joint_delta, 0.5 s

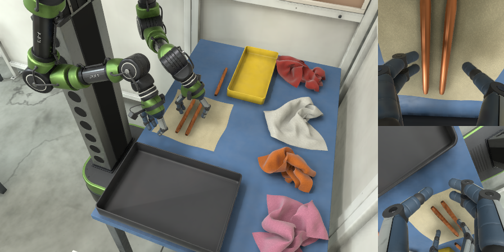R joints -9 -31 141 -22 -77 -146, 316 -224 97, 0 0 -100, -90 44 0, 25, tips 0 -21 145, 12 21 147, -12 21 147. L joints -49 -3 109 -30 -79 -132, 387 -50 39, 0 0 -100, 100 0 0, 70, tips 0 44 145, 12 -43 146, -12 -43 147. Torso joints 638. Base. Camera 672 -813 892, -24 61 -75, 93 37 0

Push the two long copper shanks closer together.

R500500500500500500501t500500500i500501501m500500501 L490489512498499506501t500500500i500500500m500499500 B500500500
